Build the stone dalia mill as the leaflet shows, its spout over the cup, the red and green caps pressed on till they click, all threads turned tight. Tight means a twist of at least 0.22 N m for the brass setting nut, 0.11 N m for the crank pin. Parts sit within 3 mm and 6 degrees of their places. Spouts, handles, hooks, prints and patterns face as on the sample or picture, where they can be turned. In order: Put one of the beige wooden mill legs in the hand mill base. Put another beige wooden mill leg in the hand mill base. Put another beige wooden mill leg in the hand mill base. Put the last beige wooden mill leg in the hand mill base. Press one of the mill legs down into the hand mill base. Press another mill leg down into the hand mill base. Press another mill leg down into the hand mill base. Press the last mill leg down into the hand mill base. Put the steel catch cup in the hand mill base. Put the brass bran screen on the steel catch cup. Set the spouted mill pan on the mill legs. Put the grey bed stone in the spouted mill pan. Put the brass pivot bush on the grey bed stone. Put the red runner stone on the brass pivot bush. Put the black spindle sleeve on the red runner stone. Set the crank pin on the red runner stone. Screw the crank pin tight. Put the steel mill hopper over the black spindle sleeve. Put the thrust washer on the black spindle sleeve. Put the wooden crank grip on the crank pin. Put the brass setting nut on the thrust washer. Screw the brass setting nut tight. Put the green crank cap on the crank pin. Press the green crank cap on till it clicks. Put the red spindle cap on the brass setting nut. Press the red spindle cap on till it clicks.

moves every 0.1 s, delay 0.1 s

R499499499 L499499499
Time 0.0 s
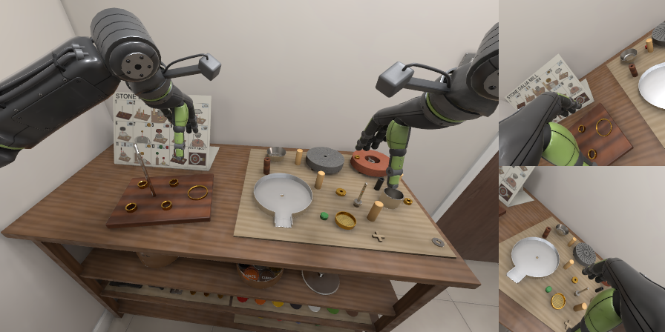C536 R559557330500600499502501600096t515488623i521606624m504606625r487607622l472604602e619541272 L464556354500600500497500400096t515512623i521394624m504394625r487393622l472396602e399540301 E500537

B501496498
B503485494
B505472489
B507459484
B509451480
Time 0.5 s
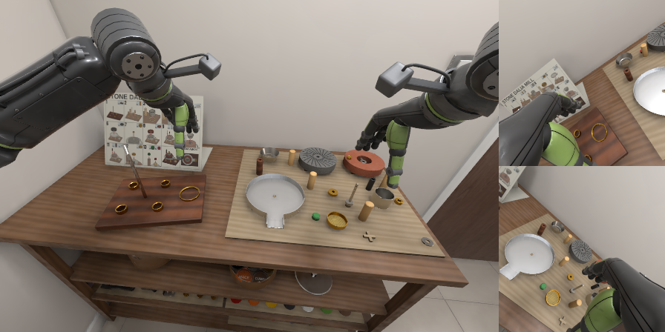C536 R560557330501600499502501600096t515488623i521606624m504606625r487607622l472604602e619541272 L465557354501600500497500400096t515512623i521394624m504394625r487393622l472396602e399540300 E500537

B510447479
B510449480
B508455483
B506466486
B504479491
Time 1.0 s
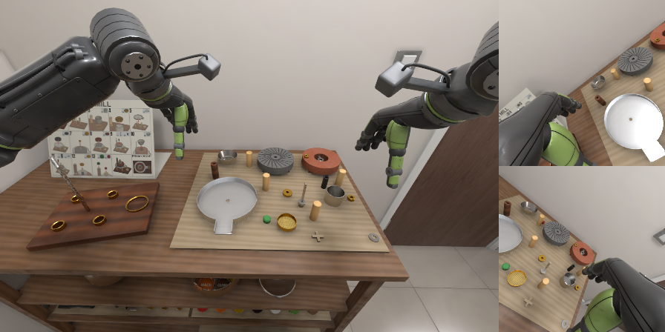C537 R558557329499600499502501600096t515488623i521606624m504606625r487607622l472604602e617541271 L464556354500600500497500400096t515512623i521394624m504394625r487393622l472396602e397540300 E500537

B502491496
hold
hold
L501499499
R504500499
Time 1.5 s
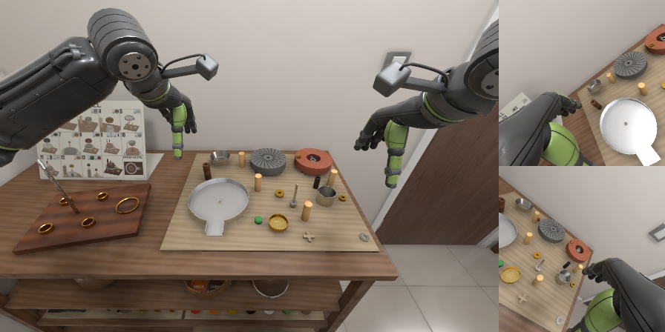C536 R558557330500600499502501600096t515488623i521606624m504606625r487607622l472604602e620541272 L464557354500600500497500400096t515512623i521394624m504394625r487393622l472396602e399540300 E500537

hold
hold
hold
hold
hold
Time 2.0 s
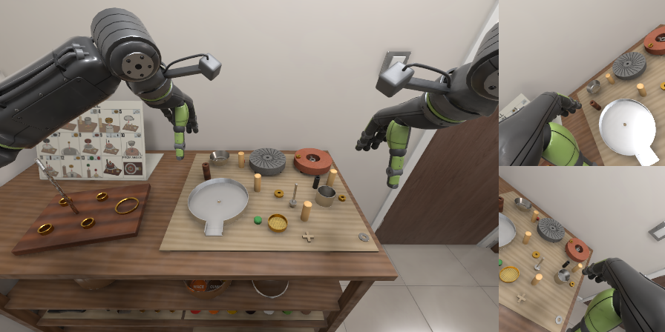C536 R559557330500600499502501600096t515488623i521606624m504606625r487607622l472604602e619541271 L464556354500600500497500400096t515512623i521394624m504394625r487393622l472396602e399540301 E500537

Lr500502501
Li501500500m501500500r500525500l501510505
L500499499i502500500m502500500r501555484l504540505
Lr502560458l507562484
Li502500500r502539446l506553457
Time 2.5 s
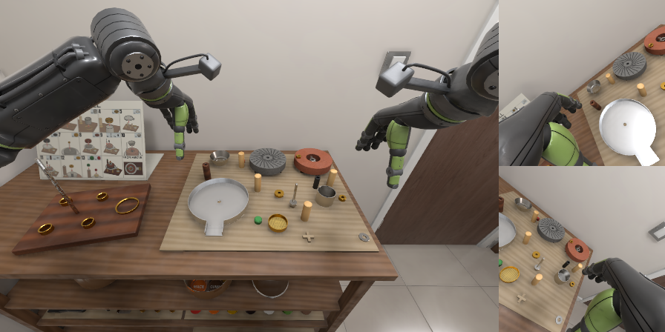C536 R559557330500600499502501600096t515488623i521606624m504606625r487607622l472604602e619541272 L465556354500600500497500400096t515512623i523395624m506394625r488447606l476436607e399540301 E500537

Ll503526456
Ll500503472
Lr500500495l500500492
R500499500 L501500499t500494501i500509501m500507500l501499496
R502497505500499500500 L505502499500502500500t500488501i500515501m500512500
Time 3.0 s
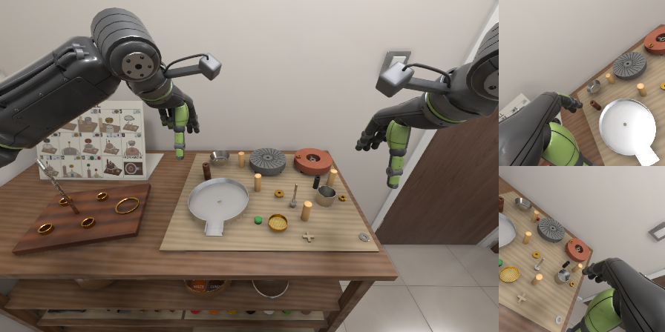C536 R559557330500600499502501600096t515488623i521606624m504606625r487607622l472604602e619541272 L465556354500600500497500400096t515512623i524395624m506394625r490460566l478462562e399540301 E500537

R506495513500498500500 L511505499500505500500t500487501i500514500m500512500
R511492525500497500500 L522511500500510500500t500487500i500511500m500512500l500500499
R515489535500496500500 L532516500500513500500t500488500i500511500m500512500
R517488540500495500500 L538520500500516500500t500488500i500506500m500512500
R517489538501495500500 L541521500500517500500t500494500i500505500m500505500
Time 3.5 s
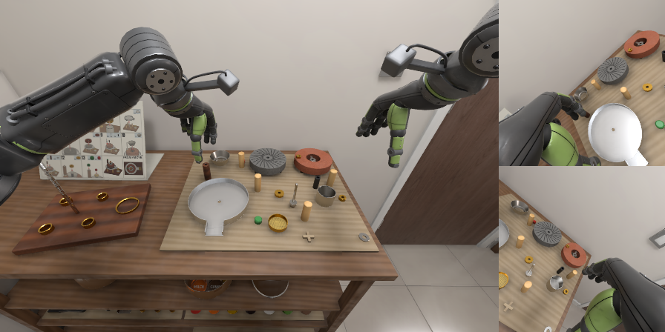C536 R566553345499600499496501600096t515488623i521606624m504606625r487607622l472604602e617541276 L478564354500600500477500403060t515491624i524417625m506415625r490460566l478461560e405544305 E500537

R512492527 L542521500500517499500t500501500i500501500
R506494515501498499500 L542521499500517499500t500492500i500506500m500504500r500500499l500500499e521510511
R502496505 L541521499501518499500t499500500i500501500m500501500r500500501l501500500
L541521499501518499500t500488499i499506500m500506499r500500499l501500499
L541521499500517500500t500501500i500498500m501500500r500500501l501500500
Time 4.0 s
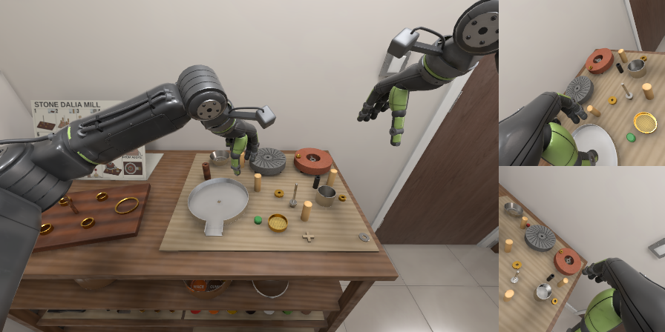C536 R570550353500600499492501600096t515488623i521606624m504606625r487607622l472604602e614541279 L501575354500600500447500415050t515485624i524421625m506420625r490460566l479461559e418550311 E500537

L542521500500517500500
L542521500500518499500t500505500
L541522500500518499500
L540521500501517499500
L540521500501517499500
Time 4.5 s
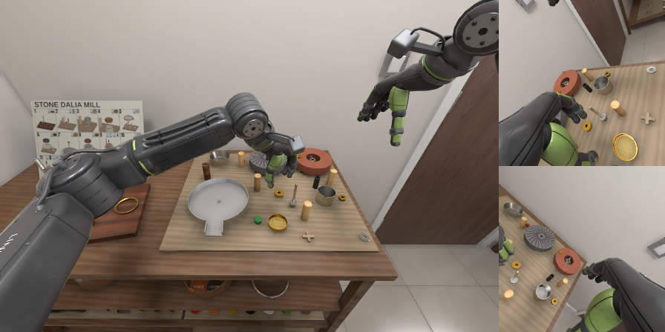C536 R569550353500600500492500600096t515488623i521606624m504606625r487607622l472604602e614541279 L524587354500600500422500437052t515487624i524420625m507420625r490460566l479461559e435558315 E500537

L541521499500517500500e537511501
L538522499500516500500e536510499
L528524499501512499500e526512498
L516525500501507499500
L506520499
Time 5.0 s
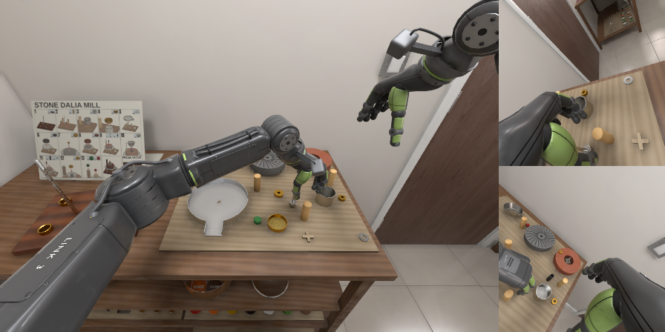C536 R569551353500600500492500600096t515488623i521606624m504606625r487607622l472604602e614541279 L541601354500600500409500458052t515487624i524420625m507419625r490460566l479461559e450564314 E500537

L501513499500501499500
hold
R499498499 L499500499
hold
hold
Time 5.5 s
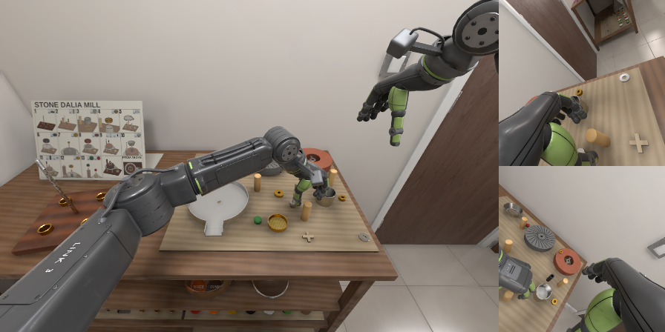C536 R569550353500600500492500600096t515488623i521606624m504606625r487607622l472604602e614540279 L542605354501600500409500459052t515487624i524420625m507419625r490460566l479461559e451566314 E500537

hold
hold
R498498498 L498498498
hold
R498498498 L498498499
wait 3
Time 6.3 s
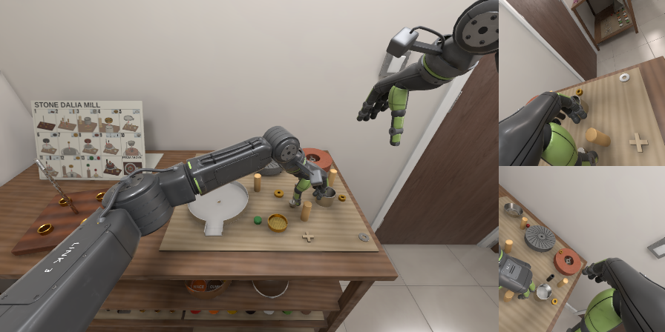C536 R569550353500600500492500600096t515488623i521606624m504606625r487607622l472604602e614540279 L542604354501600500409500459052t515487624i524420625m507419625r490460566l479461559e450566314 E500537

L500506498501500501500t500489500i500511500m500511500
L501513498t500487500i500512500m500512500
L501517498t500488500i500512500m500512500
L500515499t500490500i500512500m500512500
L499510499t500491500i500505500m500505500
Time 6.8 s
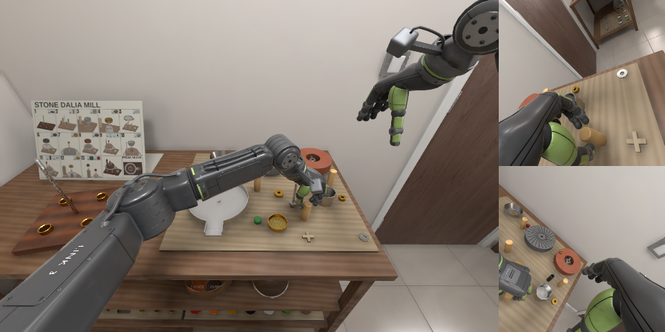C536 R569550353500600500492500600096t515488623i521606624m504606625r487607622l472604602e614540279 L542611353500600500409500459025t515473624i524434626m507434626r490460566l479461559e451570313 E500537

L499504499t500498500i500506500m500506500
Lt501497499i499504499m499504499
Lt502484494i498511496m499511495r500500498l500499498
Lt504469487i498515494m499515492r500500497l500500497
Lt504466485i498516493m499515492
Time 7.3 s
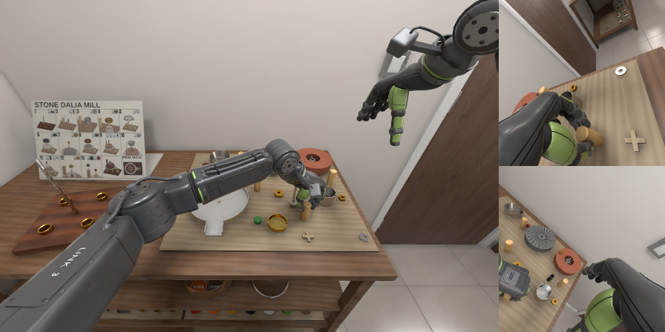C536 R569550353500600500492500600096t515488623i521606624m504606625r487607622l472604602e614540279 L542612353500600500409500459017t515470624i523439625m506439625r490460565l479461558e451570313 E500537

Lt504466485i497517494m499516493r500500497l501500497
Lr500500497
Lt503468486l501499498 E502500
Lr500499497l500499498 E519499
E548498
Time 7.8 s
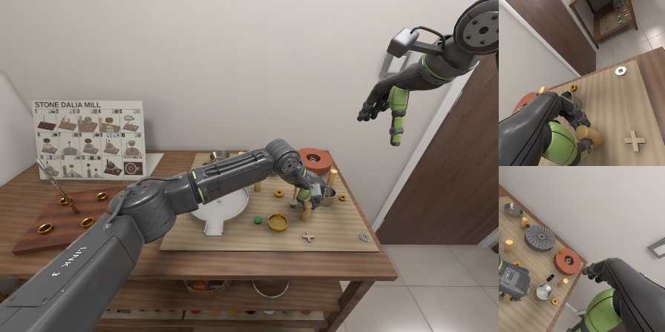C536 R570550352500600500492500600096t515488623i521606624m504606625r487607622l472604602e614540278 L543612353500600500409500459015t516469624i523439625m506439625r490460561l479460555e451571313 E501537

Lr500499497l500500498 E577497
E593496
R498498499 Lr500499498l500499498 E588497
E561498
hold
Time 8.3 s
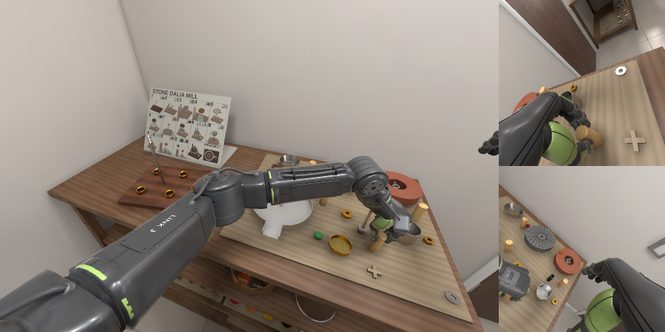C536 R611550314500600500532500595096t515488623i521606624m504606625r487607622l472604602e624541229 L587613325500600500400500498015t516469624i523439625m506439625r490459557l478459552e487571324 E524536

Lt502469486r500499499l500499499
hold
hold
hold
hold
L499492500
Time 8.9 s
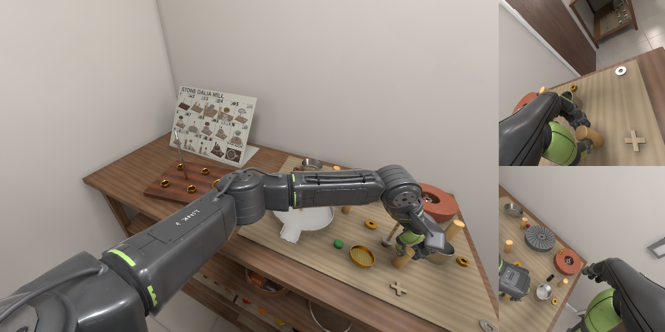C535 R617550306500600500539500592096t515488623i521606624m504606625r487607622l472604602e623541220 L594613319500600500400500505015t515469623i523439625m506439625r490458556l478458551e494571325 E528536

L498484500t501473489i498515494m500514493
L492473504500498499500t500477491i498513495m500512494r499499499
L484468509500496500500t500479493i498512496m500511495
L473471518500493500500t500481493i498511496m500510495e477484515
L462479526500491500500t500481494i498510497m500510496e468489518
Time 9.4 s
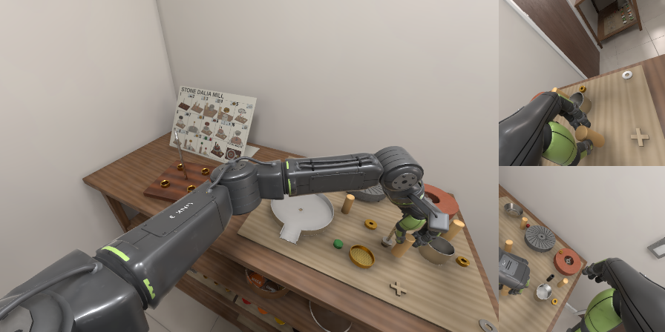C535 R617550306500600500539500592096t515488623i521606624m504606625r487607622l472604602e623541220 L590601322500600501400500501016t514469624i524439625m506439625r490457556l478458551e492566327 E528536

L457485530500489500500t501482494e461492518
L457486530500489500500t502480493i498510496e461494515
L456486529499489501500
L456484529499489500500t502479493i498511496m499511495
L457485529500489500500t503476492i498512496m499513495
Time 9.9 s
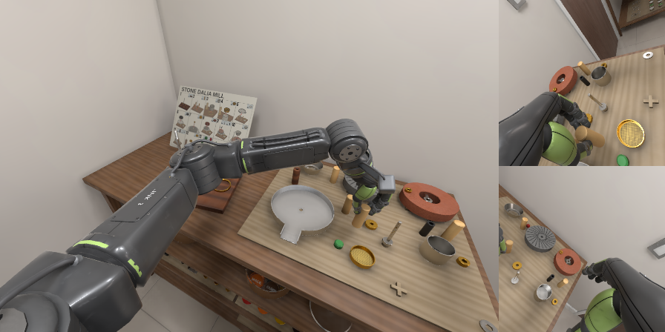C535 R617550306500600500539500592096t515488623i521606624m504606625r487607622l472604602e623541219 L566593340501600500402501479016t513470624i523439625m506438625r489457556l478458551e467562338 E528536

L457486530500489501500t503475491i498513496m499513494
L457486530500489501500i498513495
L457486530500489500500m500513494e466491502
Re500499499 L456485529500489500500t503477491i498512495
L456485530500489500500
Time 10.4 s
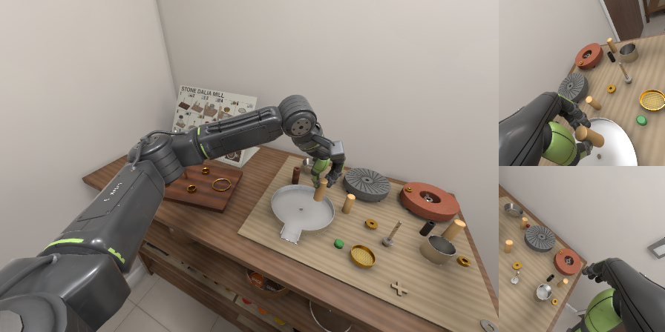C535 R618550305500600499539501592096t515488623i521606624m504606625r487607622l472604602e623540219 L543585356500600500409500459015t513469624i524440625m505439625r489457556l478458551e448557339 E528536

L457484530500489500500t503478492i498511496m500512495
L457488529500489501500
L457485530500489501500t504476492i498512496
L458485529500490500500
L457485530500489500500
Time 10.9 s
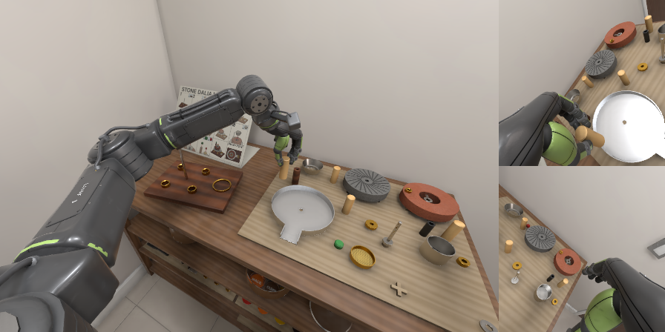C535 R618551306500600500539500592096t515488623i521606624m504606625r487607622l472604602e624540219 L523579372500600500418500443015t514469624i524439625m506438625r489457556l478458551e435556338 E528536

L457486529500489500500t503478492
L457486529500489501500t502480493i497511496m500511495
L458485529501489501500t502481493
L457485530501489500500
L457486529500489500500t502481494m500510496
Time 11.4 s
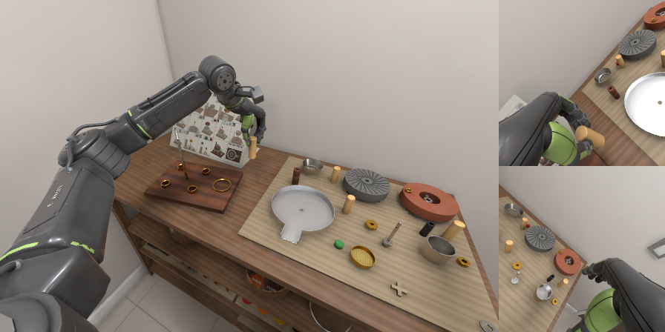C535 R618551306500600500539500592096t515488623i521606624m504606625r487607622l472604602e624540219 L501572389500600500431500427016t514470624i524439625m506438625r489457556l478458551e425554335 E528536

L457485529500489500500t503480493m500511495e492491496
L458485529501489500500t503478492i498512496e494489497
L457485529501489501500
L458486528500489501500
L458489528500488500500t503477492m500512495
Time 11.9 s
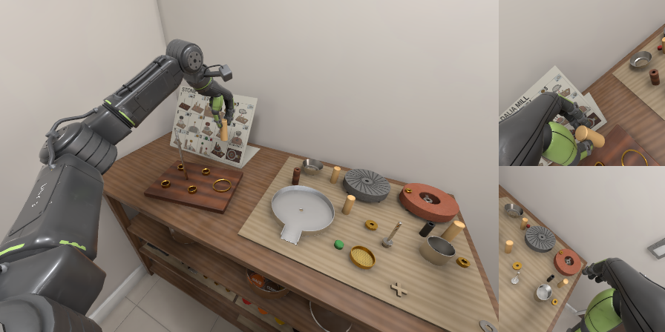C535 R618551306500600500539500592096t515488623i521606624m504606625r487607622l472604602e624541219 L476564407500600500449500414016t514470624i524439625m506438625r489457556l478458551e421549333 E528536

L457493527501488500500
L455501524501488501500t503478492
L453510520501487501500m499511495
L455520515501486500500t503479493
L459529510500487500500
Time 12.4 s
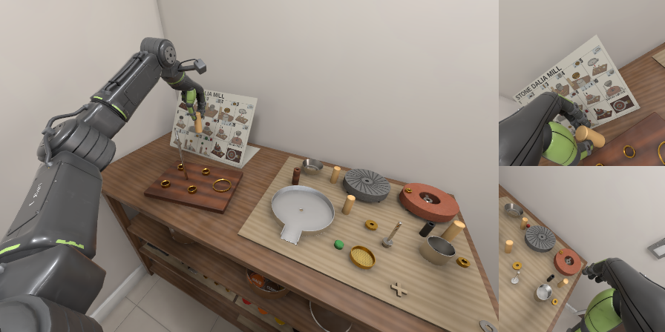C535 R618551306500600499539500592096t515488623i521606624m504606625r487607622l472604602e624541219 L454566420500600500469500405016t514470624i524439625m507438625r489457556l478458551e421548333 E528536

L463536505500488500500
L466540502501488501500e479515489
L469541500501489501500i498511496
L473542499500490500500
L480542499500493500500
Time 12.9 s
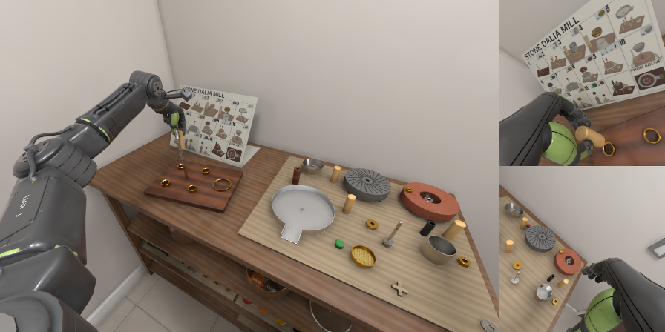C535 R618550306500600499539500592096t515488623i521606624m504606625r487607622l472604602e624540219 L436586423499600500490500400016t515470624i524439625m507439625r489457556l478458551e411555328 E528536

L489540499
L495530499
L499518499
L500507498
L501501498
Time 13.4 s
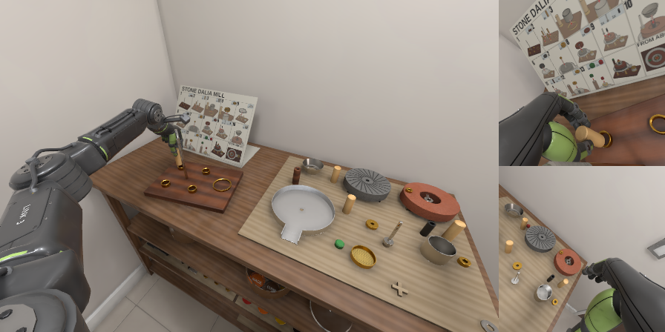C535 R618550306500600499539500592096t515488623i521606624m504606625r487607622l472604602e624540219 L431603423499600500495500400016t515470624i524439625m507439625r489457556l478458551e408561326 E528536

hold
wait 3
L501497498
L502497498
L502498498
hold
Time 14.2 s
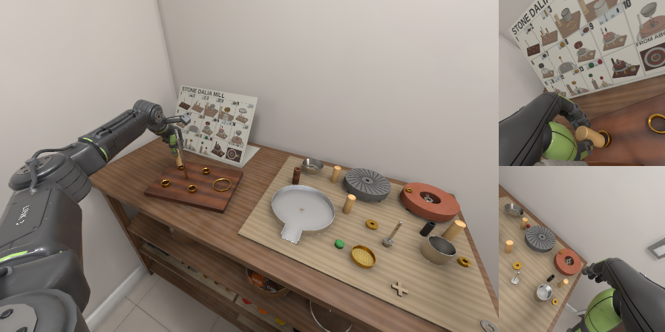C535 R618550306500600499539500592096t515488623i521606624m504606625r487607622l472604602e624540219 L432603423499600500495500400016t515470624i524439625m507439625r489457556l478458551e408562326 E528536

hold
L500501501501500498500
L500503502501500497500
L500505501501500498500
L501504500
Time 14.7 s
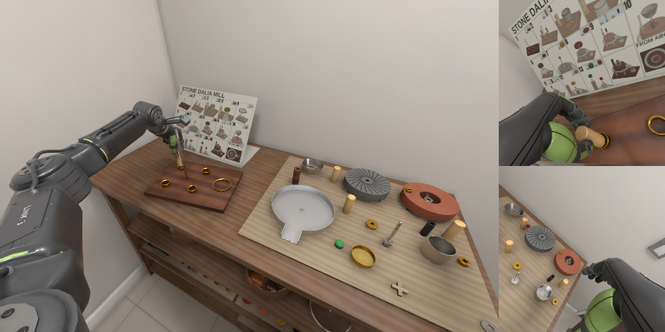C535 R618550306500600499539500592096t515488623i521606624m504606625r487607622l472604602e624540219 L432605424502600501495501400016t515470624i524439625m507439625r489457556l478458551e408562326 E528536

L500505498
L500506497
L500506497
L500507498
L499504499t503477492i498512495
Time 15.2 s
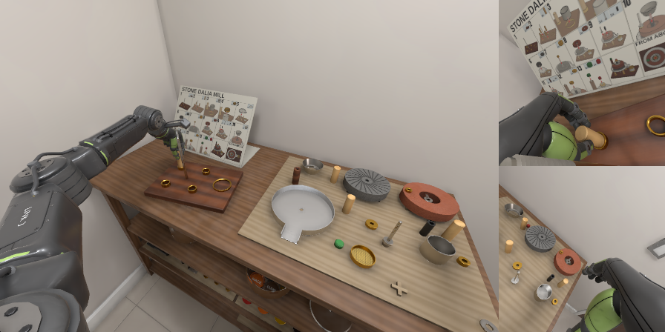C535 R618550306500600500539500592096t515488623i521606624m504606625r487607622l472604602e624540220 L432607424503600502495502400016t515470624i524440625m507439625r489457556l478458551e407563326 E528536

L499501500
hold
Lt503476491i497513495m499511495
Lt503475491m499512495
hold
Lt502480493i498510496m500509496
L500500499t501493498i500504499m500503499
Lt500501500i500499500m500499500
L500499499t500503500i500497500m500497500
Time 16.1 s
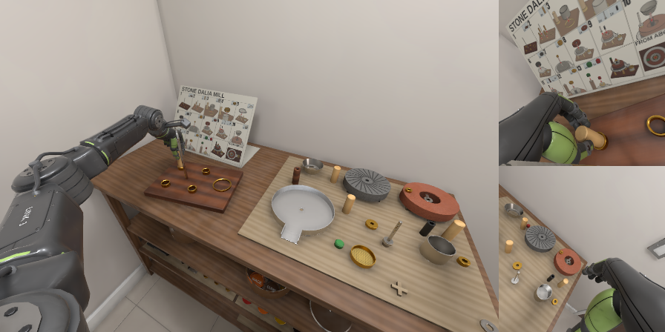C535 R618550306500600500539500592096t515488623i521606624m504606625r487607622l472604602e624540219 L432607424502600501495501400017t515470624i524439625m506438625r489457556l478458551e408563326 E528536

L500497499t500505500i500495500m500495500
L500492499t500517500i501483500m500482500r500502504l501502504
L501484499i500483500r500501504l500501503
L506473500t501510500m500488500r500502507l501502506
L514466504l500501502e512485509
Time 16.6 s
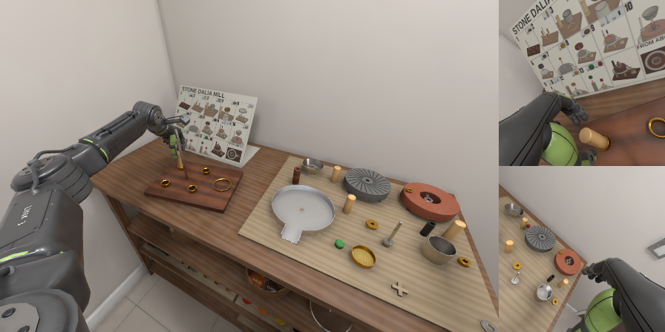C535 R618550306500600499539500592096t515488623i521606624m504606625r487607622l472604602e624540219 L432603424502600501495501400050t514486624i524422625m506421625r490458559l478459554e408562326 E528536

L528471510500502500500i500499500r500500504l501502503e524487515
L542481514500505500500r500500502l501501503
L550491513500506501500r500500502
L551494508500505501500
L551497498500505500500r500500502l500500501
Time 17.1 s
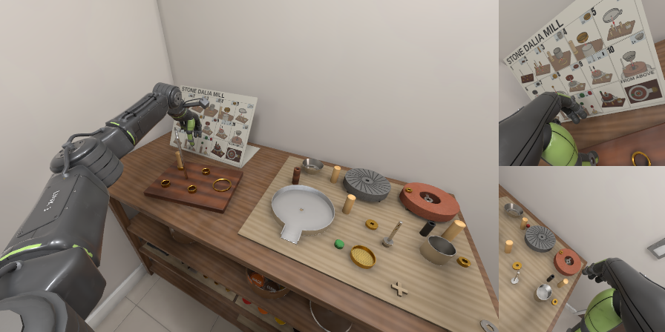C535 R618550306500600499539501592096t515488623i521606624m504606625r487607622l472604602e624540219 L454592430502600500487501401052t515487624i524420625m506420625r490459565l479461559e425557335 E528536

L550498488501505500500r500501501
L549499480501505500500
L547499476500504500500e504500502
L547500474499505500500e506499502
L547499474500505500500e508499503
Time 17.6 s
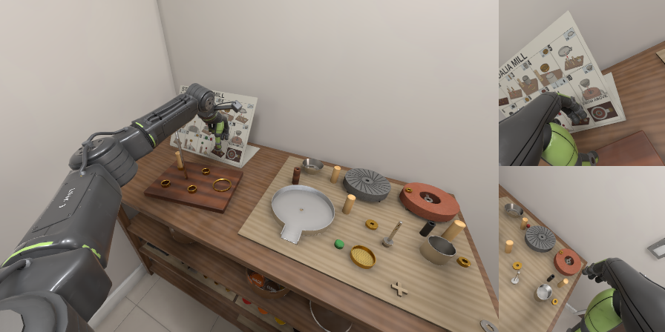C535 R618550306500600500539500592096t515488623i521606624m504606625r487607622l472604602e624540219 L481592420502600501478501402052t515487624i524420625m506420625r490460566l478461559e428558336 E528536

L546500475500505500500
L547500474500505500500
L547499474500505500500
L547499474500505500500
L546500475499505500500
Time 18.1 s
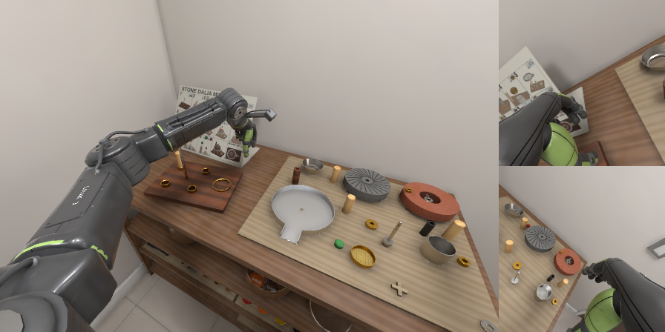C535 R618550306500600499539500592096t515488623i521606624m504606625r487607622l472604602e624540219 L506593406501600501470501405052t515487624i524420625m506420625r490460566l478461559e436559338 E528536

L546500475499505500500
L547500474500505500500e527497504
L546499474501504500500
L545499474500504500500
L546500475500505500500
